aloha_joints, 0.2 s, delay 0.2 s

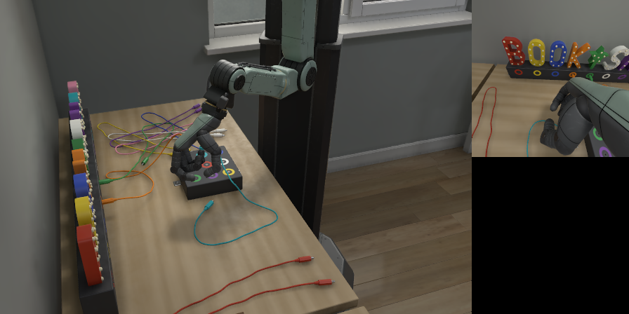R joints 23 -11 123 -7 -83 64, 475 -149 166, 35 33 -88, 23 -94 -26, 10, tips 22 36 129, 23 77 131, 8 52 90, -13 48 79. Torso joints 768. Base. Camera 1377 190 840, -81 -22 -53, -26 97 -1
[0.396, -0.186, 2.152, -0.116, -1.440, 1.113, 0.09, 0.022, 0.036, 0.129, 0.023, 0.077, 0.131, 0.008, 0.052, 0.090, -0.013, 0.048, 0.079, 0.768, 0.000, 0.000, 0.000]

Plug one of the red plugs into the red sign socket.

[0.316, -0.209, 2.152, -0.014, -1.348, 0.908, 0.09, 0.022, 0.036, 0.129, 0.023, 0.077, 0.130, 0.008, 0.052, 0.089, -0.013, 0.048, 0.079, 0.768, 0.000, 0.000, 0.000]
